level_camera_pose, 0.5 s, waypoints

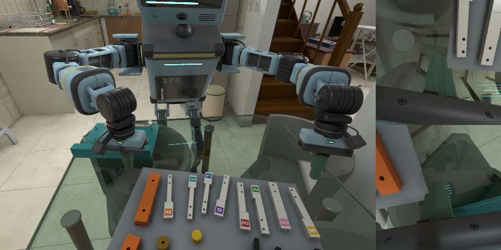R -168 427 419, 0 100 0, -99 0 13, 0. L 359 398 369, -3 97 -26, -97 3 25, 0. Base. Camera 479, 1 55 83, 100 -2 0
R458607355500600500401500513000 L590600342497597474403503525000 B500500500

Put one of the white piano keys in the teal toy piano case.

L591606340497596473401500512000
